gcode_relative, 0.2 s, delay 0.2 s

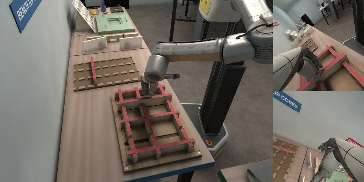R 596 -109 1357, 0 0 -100, 100 0 0, 104, tips 9 -10 133, 25 112 135, 7 113 135, -11 113 131. L 409 445 944, 3 2 -100, -23 97 1, 7, tips 17 -38 134, 25 -62 136, 7 -61 136, -11 -61 132. Base. Camera 428 1145 1526, 5 -78 -63, -100 -6 -1

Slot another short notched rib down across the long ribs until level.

T2 G91 G1 X6.8 Y1.6 Z-1.0 A-0.5 B0.5 C1.0 S0.0
T2 M100 (thumb) 0.4 -1.6 0.0
T2 M100 (index) 0.0 1.3 0.0
T2 M100 (middle) 0.0 0.6 0.1
T2 M100 (ring) 0.0 0.9 0.0
